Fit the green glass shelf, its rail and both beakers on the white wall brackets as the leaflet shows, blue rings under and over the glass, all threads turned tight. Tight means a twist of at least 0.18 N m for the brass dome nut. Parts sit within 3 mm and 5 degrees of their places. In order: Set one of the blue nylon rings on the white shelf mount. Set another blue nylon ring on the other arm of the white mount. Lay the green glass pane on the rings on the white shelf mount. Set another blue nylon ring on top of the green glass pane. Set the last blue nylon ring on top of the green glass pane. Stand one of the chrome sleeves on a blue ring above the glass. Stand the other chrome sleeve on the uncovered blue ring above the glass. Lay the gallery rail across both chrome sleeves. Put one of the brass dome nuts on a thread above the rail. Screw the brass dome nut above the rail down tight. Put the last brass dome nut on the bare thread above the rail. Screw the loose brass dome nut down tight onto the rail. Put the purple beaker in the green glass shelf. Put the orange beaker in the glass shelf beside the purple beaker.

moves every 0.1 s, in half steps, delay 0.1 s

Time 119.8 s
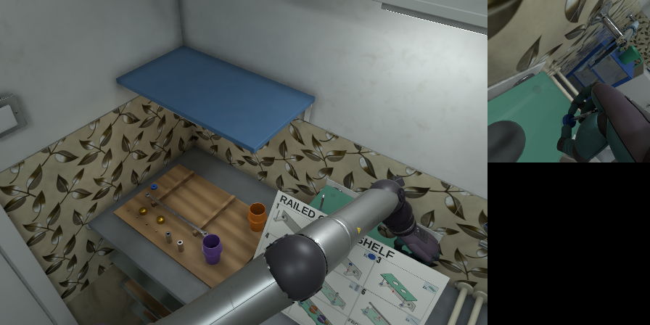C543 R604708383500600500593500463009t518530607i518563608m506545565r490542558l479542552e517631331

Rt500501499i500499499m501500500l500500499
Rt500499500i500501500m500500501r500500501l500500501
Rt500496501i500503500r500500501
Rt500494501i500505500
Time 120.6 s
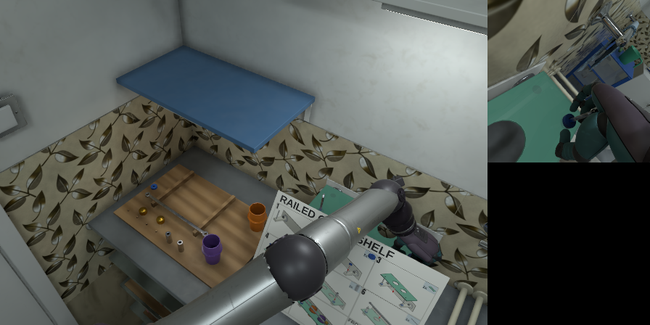C543 R605708383500600500593500463020t517523607i517570608m506545569r490540561l478540555e517631331

Rm500499508r500500502
Ri500499500r500500502l500500502
Rm500500504r500500502l500500502
Rr500500502
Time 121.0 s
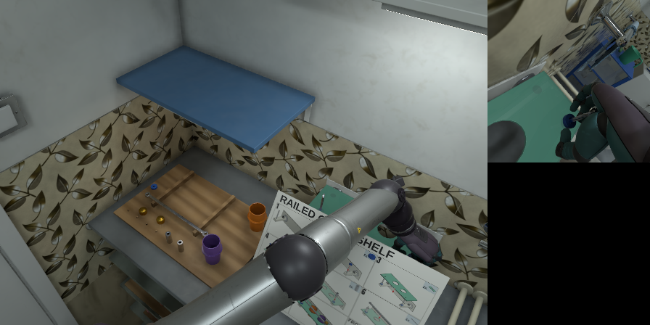C543 R605708383500600500593500463018t517524606i517570608m506544578r490540564l478540558e517631331

Rl501499502
Rm500500499l501499501
R499496497
R497478497m500500498e501498496
R496452499m501500498e496488492
R492412499500498500500m501499498e487470487
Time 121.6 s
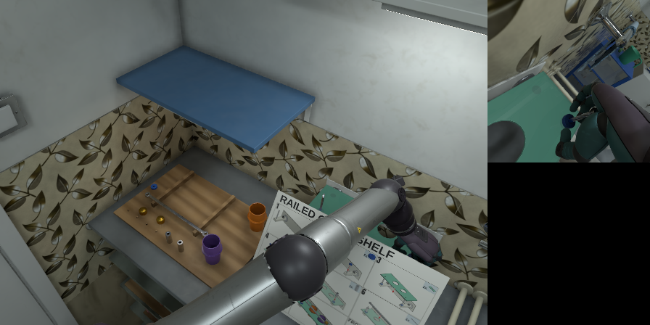C543 R604707383500600500593500463017t517524606i517570608m506543577r490540566l479539560e517631331

R485382501500492500500m500500498e479454482
R466370506500480500500
R453374509500466500500
R442390514500456500500
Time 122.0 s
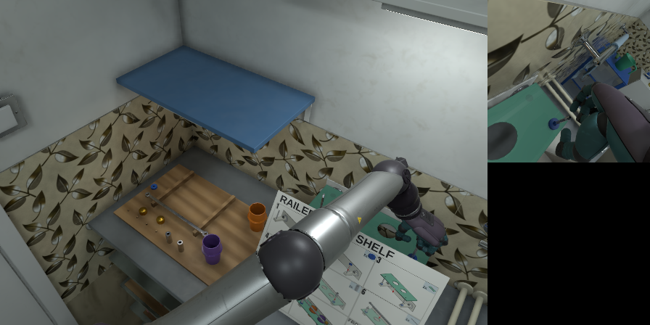C543 R602690384500600500595500468017t517524606i517570608m506543575r490540566l479539560e514624328

R441410518500450500500
R446428524500448500500
R449444527500448500500
R452458528500448500500e487472458
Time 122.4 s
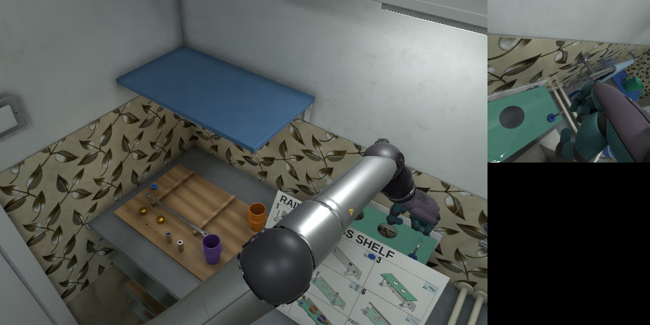C543 R594676387500600500600500493017t517524606i517570608m506543575r490540566l479539560e508613321

R454468531500448500500e493482460
R458476532500448500500
R459482535500448500500
R458490537502448501500
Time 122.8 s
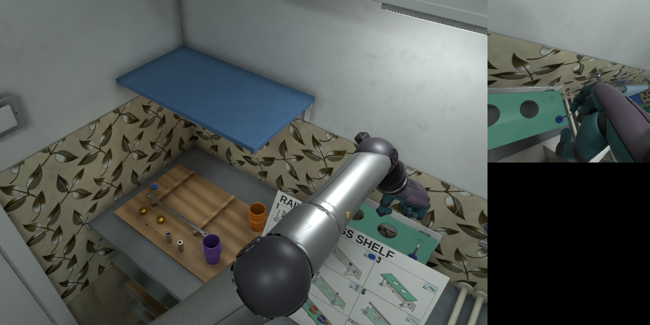C543 R587671392500600499598500521017t517524606i517570608m506543575r490540566l479539560e506609315

R460498537502448501500
R459504539502448501500
R459510541500448500500
R458514545500448500500
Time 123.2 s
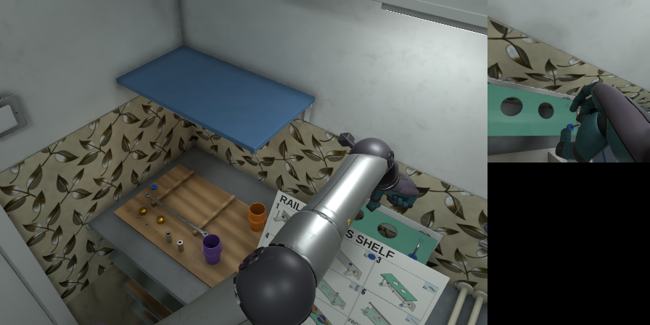C543 R581671398500600500589500547017t517524606i517570608m506543575r490540566l479539560e507609311

R455518546501448498500e528530486
R454522548502448501500
R452528547502448501500
R451532551502448501500
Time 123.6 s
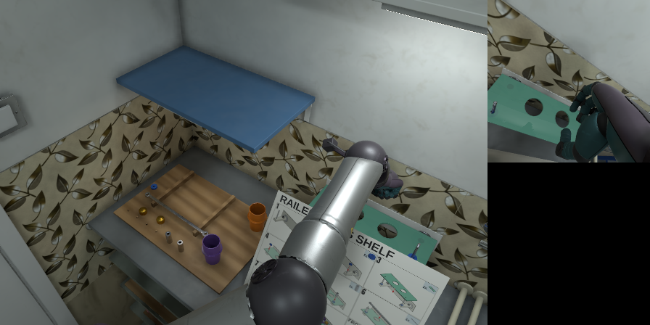C543 R575674405500600500572500569017t517524606i517570608m506543575r490540566l479539560e510613309

R447536552500448500500
R443542557500448500500
R439544557500448500500
R435548561502448501500
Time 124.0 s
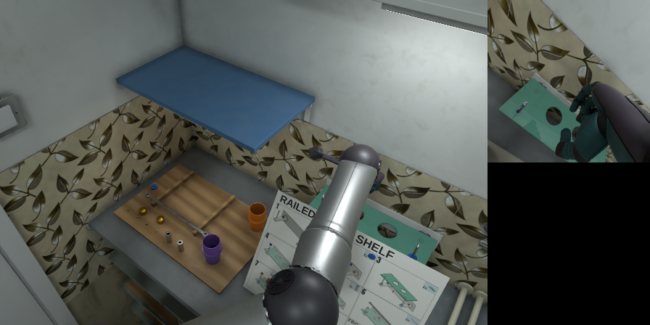C543 R567680414500600499551500586017t517524606i517570608m506543575r490540566l479539560e515619309

R430552563502448501500e535564527
R423558567502448501500
R413562570500448500500
R404566571500448500500
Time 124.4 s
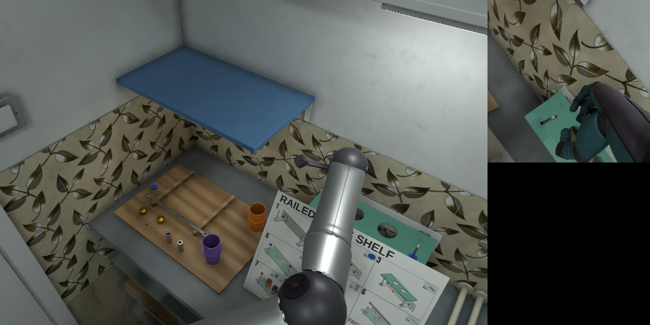C543 R556689424500600500525500597017t517524606i517570608m506543575r490540566l479539560e520628313

R395568574500450500500
R388568576500452500500e511562563
R383568577500454500500
R380566576502458501500
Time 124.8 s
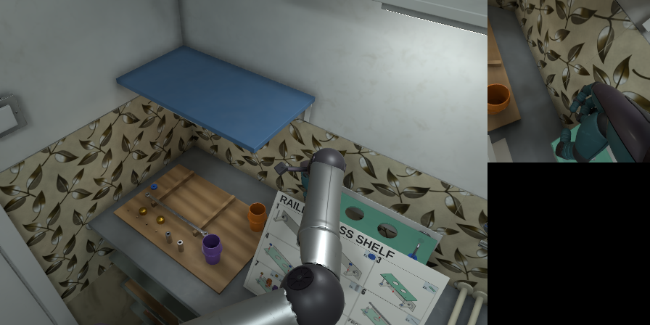C543 R541699435500600500499500600017t517524606i517570608m506543575r490540566l479539560e523637321

R376564572502462501500
R371562569502468501500
R368558565500470500500e481540574
R366554565500474500500
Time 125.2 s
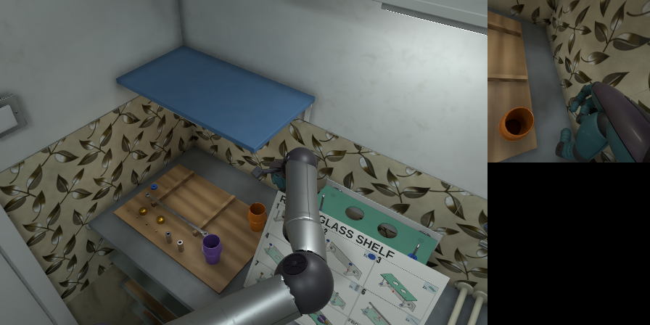C543 R522709447500600500479500598017t517524606i517570608m506543575r490540566l479539560e522644332

R365550562500478500500
R362546559500482500500
R359544556502484501500e460518575
R358540553502486501500e456518576
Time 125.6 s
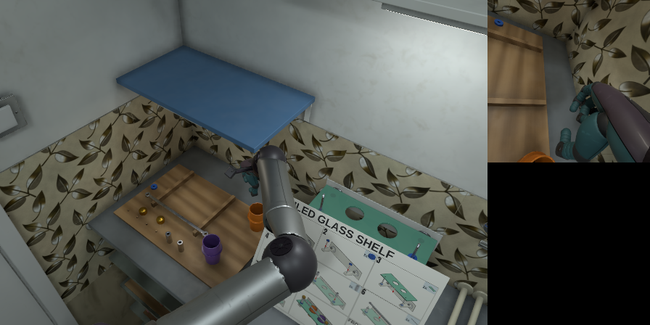C543 R501717457500600499467501594017t517524606i517570608m506543575r490540566l479539560e518648343

R356538553502488501500e449514576
R354534550e442510578
R353530548500494500500e436506578
R352526545e430504576
